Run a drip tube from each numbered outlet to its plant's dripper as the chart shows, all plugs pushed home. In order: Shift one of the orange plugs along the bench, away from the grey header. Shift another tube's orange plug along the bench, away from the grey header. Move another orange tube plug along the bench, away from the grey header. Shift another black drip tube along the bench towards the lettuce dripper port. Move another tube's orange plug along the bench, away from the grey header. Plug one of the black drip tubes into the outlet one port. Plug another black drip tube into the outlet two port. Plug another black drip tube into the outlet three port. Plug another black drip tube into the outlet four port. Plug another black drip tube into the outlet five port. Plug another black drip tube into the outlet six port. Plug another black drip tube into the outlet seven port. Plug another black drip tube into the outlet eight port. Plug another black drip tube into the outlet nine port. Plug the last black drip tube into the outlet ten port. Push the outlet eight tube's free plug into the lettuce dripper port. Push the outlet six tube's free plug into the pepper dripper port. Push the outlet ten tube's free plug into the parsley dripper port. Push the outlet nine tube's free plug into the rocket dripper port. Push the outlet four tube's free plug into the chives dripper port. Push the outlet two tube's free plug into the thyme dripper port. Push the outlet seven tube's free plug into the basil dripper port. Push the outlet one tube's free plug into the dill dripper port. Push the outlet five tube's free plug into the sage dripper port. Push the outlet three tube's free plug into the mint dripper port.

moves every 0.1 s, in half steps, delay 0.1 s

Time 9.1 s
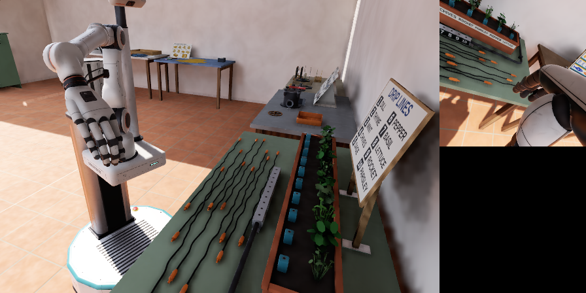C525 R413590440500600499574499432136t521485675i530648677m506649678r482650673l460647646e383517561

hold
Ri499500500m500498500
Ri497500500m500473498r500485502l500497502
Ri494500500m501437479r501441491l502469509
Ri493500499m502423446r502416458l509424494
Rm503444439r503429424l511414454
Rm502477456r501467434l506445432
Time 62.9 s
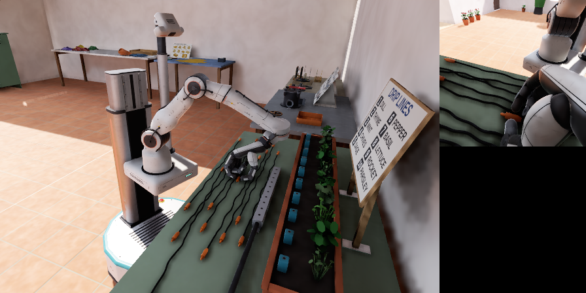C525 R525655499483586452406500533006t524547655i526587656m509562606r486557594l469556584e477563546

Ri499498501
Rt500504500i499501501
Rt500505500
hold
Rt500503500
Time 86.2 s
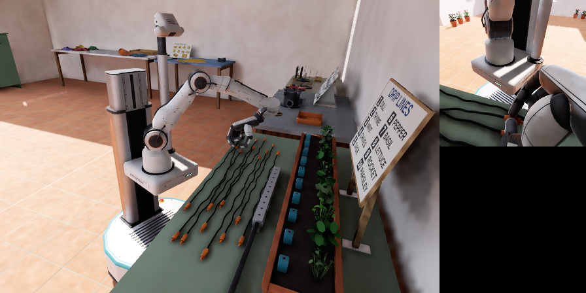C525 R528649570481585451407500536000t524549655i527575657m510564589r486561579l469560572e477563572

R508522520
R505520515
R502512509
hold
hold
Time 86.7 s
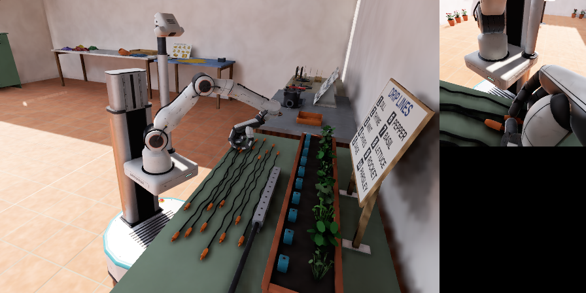C525 R530654576481586452407500536000t524550655i527575657m510564589r486561579l469560572e481567575

hold
hold
Rt501508497i501492496
Rt500503499i500497499
Rt500499500i500501500
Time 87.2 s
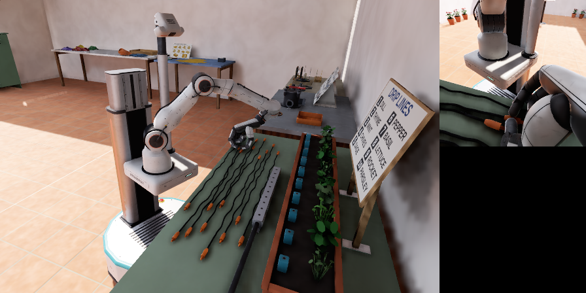C525 R530654576482586452407500536000t524549655i527575657m510564589r486561579l469560572e481567575

hold
Rt500498500i500502500
Rt500497500i500503500
Rt500494500i499507500m500499502r500499501l500499501
Rt500494500i499510499m500499508r500498506l501498505
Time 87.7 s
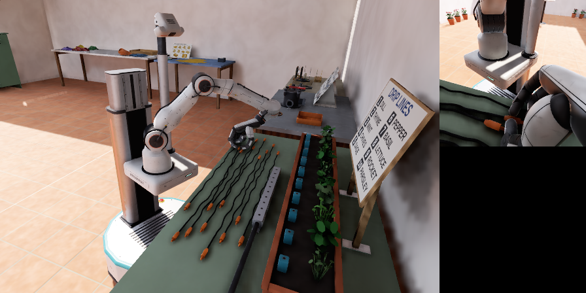C525 R530654576482586452407500536003t524547655i527578657m510564589r486561579l469560572e481567575

Ri499507499m500497510r500498505l500498504
Rt500499500m499498511r500498509l501498508
R498496498t500501500m499500508r500500506l500499505
R498480498m499501506r500500505l500500504
R498460498t500502500r500500503l501500502
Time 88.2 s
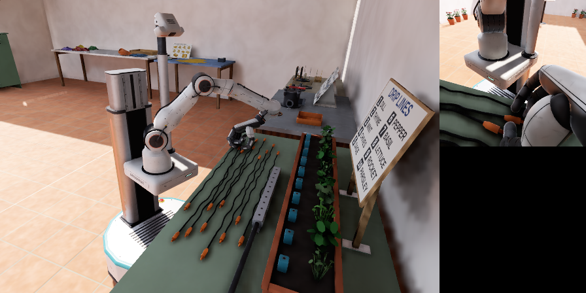C525 R530654576482586452407500536010t524542655i525586657m509561602r486558589l469556580e481567575

R497452485500496500500t500503500m500500502r500500503l501500502
R495458466502490500500t500504500r500499502
R493466437502480500500r500499502l500499502
R489472414502472498500t500502500
R490474402502470498500l501499501
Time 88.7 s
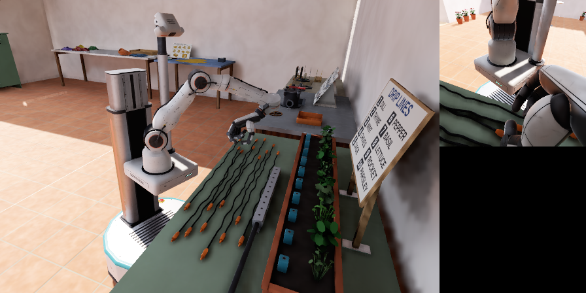C525 R530643566488587452403500525006t524547655i525586657m509562605r486557593l469556584e473560571

R489472396502468500500l501500501
R489474396504468503500
R489474396504468501500
R489476396502466500500
R487476393502466500500
